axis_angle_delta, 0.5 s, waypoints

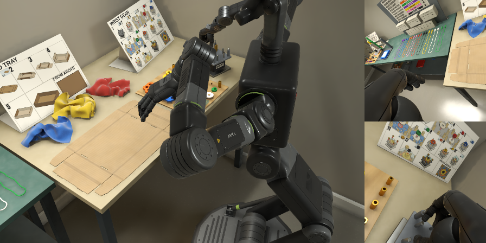R 338 -611 143, -1 -1 -100, 87 -48 0, 14, tips 15 26 125, 15 68 125, 6 43 72, -10 41 62, -22 40 57. L 277 240 387, 0 1 -100, -94 -34 0, 96, tips 15 12 123, 21 -106 124, 4 -106 125, -13 -107 122, -28 -104 102. Base. Camera -34 1055 1069, 23 -74 -64, -96 -27 -3

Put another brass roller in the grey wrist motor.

right position: 3.4 8.6 -6.1; rotation: 0.02 -0.04 -1.00 15.1; gripper: 1.4; thumb: 0.0 0.0 0.0; index: 0.0 0.0 0.0; middle: 0.0 0.0 0.2; ring: 0.0 0.0 0.3; little: 0.0 0.0 0.2
left position: 0.0 0.0 0.0; rotation: -0.28 -0.43 -0.86 0.2
base: 0.0 0.0 0.0
